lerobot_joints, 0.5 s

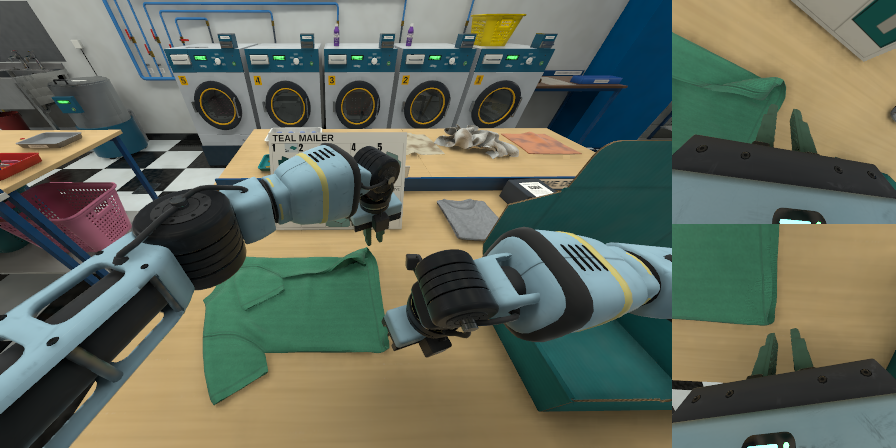R joints 106 41 -91 135 -107 89 78, 359 -132 74, 11 2 -99, 28 -96 1, 20. L joints 113 -9 -91 48 -92 80 -106, 594 -98 99, 9 -12 -99, 28 -95 14, 19. Torso joints 418. Base. Head 0 42. Camera 191 0 512, 74 0 -67, 0 -100 0
{"right_j1.pos": 106.1, "right_j2.pos": 40.6, "right_j3.pos": -91.2, "right_j4.pos": 134.7, "right_j5.pos": -106.8, "right_j6.pos": 88.9, "right_j7.pos": 77.7, "right_grip.pos": 18, "left_j1.pos": 112.9, "left_j2.pos": -9.4, "left_j3.pos": -90.8, "left_j4.pos": 47.8, "left_j5.pos": -92.4, "left_j6.pos": 79.6, "left_j7.pos": -105.9, "left_grip.pos": 18, "t1.pos": 418.4, "forward.pos": 0.0, "left.pos": 0.0, "turn_left.pos": 0.0, "pan.pos": -0.1, "tilt.pos": 42.0}

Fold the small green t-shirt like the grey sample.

{"right_j1.pos": 107.5, "right_j2.pos": 40.9, "right_j3.pos": -91.2, "right_j4.pos": 136.6, "right_j5.pos": -105.3, "right_j6.pos": 88.4, "right_j7.pos": 61.8, "right_grip.pos": 20, "left_j1.pos": 112.5, "left_j2.pos": -8.9, "left_j3.pos": -91.3, "left_j4.pos": 48.3, "left_j5.pos": -92.9, "left_j6.pos": 80.1, "left_j7.pos": -87.8, "left_grip.pos": 24, "t1.pos": 418.4, "forward.pos": 0.0, "left.pos": 0.2, "turn_left.pos": 0.0, "pan.pos": -0.1, "tilt.pos": 42.0}
